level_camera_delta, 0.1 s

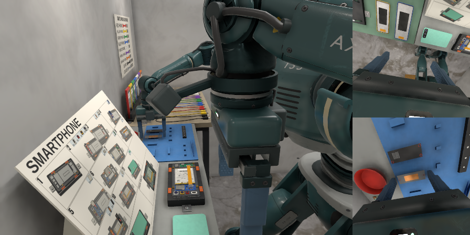R -116 406 903, 1 100 -1, 100 -1 2, 82. L 65 197 247, 0 100 0, -1 0 100, 110. Base. Camera 1248, -2 35 94, 100 5 0

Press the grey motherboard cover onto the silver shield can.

R500500500
